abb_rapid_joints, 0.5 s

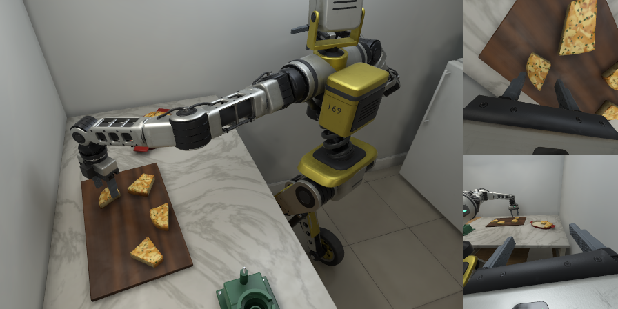R joints -10 48 35 134 -52 66 -51, 314 -199 289, 31 95 -7, 94 -30 17, 110. L joints 60 98 -75 66 -80 79 -106, 261 688 64, 0 0 -100, -96 -28 0, 59. Torso joints 356. Base. Camera -504 843 760, 59 -50 -64, -64 -77 0
T_ROB_R: MoveAbsJ [-9.7,47.8,34.9,134.4,-51.5,66.0,-50.7], vmax, fine, tool0;
T_ROB_R: g_MoveTo 110.0;
T_ROB_L: MoveAbsJ [60.2,98.2,-74.7,66.3,-80.5,78.5,-106.3], vmax, fine, tool0;
T_ROB_L: g_MoveTo 59.4;
Set_torso [356.5];
Set_base [0.0,0.0,0.0];

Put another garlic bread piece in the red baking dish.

T_ROB_L: MoveAbsJ [58.8,95.2,-75.8,64.1,-80.0,75.9,-112.6], vmax, fine, tool0;
T_ROB_L: g_MoveTo 52.4;
